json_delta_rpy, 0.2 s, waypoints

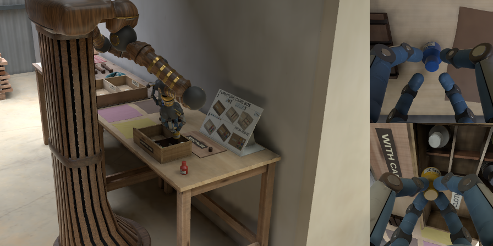R 429 -149 999, 28 13 -95, -69 72 -10, 18, tips 0 -19 178, 18 0 178, 0 19 179, -20 0 179. L 667 402 931, 0 0 -100, -71 71 0, 44, tips 0 32 179, 32 0 179, 0 -32 179, -32 0 179. Base. Camera -843 -2199 2045, 50 77 -39, 84 -54 1

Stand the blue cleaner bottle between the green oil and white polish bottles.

{"right": {"position": {"x": -0.2, "y": 0.2, "z": -12.6}, "grip": 0.02, "thumb": {"thumb_x": -1.0, "thumb_y": 9.0, "thumb_z": -4.5}, "index": {"index_x": -11.5, "index_y": 0.0, "index_z": -6.0}, "middle": {"middle_x": -1.0, "middle_y": -13.5, "middle_z": -7.0}, "ring": {"ring_x": 15.5, "ring_y": 0.0, "ring_z": -8.0}}, "left": {"position": {"x": -0.3, "y": 0.4, "z": -7.3}, "rotation": {"roll": 0.0, "pitch": -0.1, "yaw": 0.0}, "thumb": {"thumb_x": 0.0, "thumb_y": -0.1, "thumb_z": 0.0}, "index": {"index_x": 0.1, "index_y": 0.0, "index_z": 0.0}, "middle": {"middle_x": 0.0, "middle_y": -0.1, "middle_z": 0.0}, "ring": {"ring_x": -0.1, "ring_y": 0.0, "ring_z": 0.0}}, "base": {"forward": 0.0, "left": -0.1, "turn_left": 0.0}}
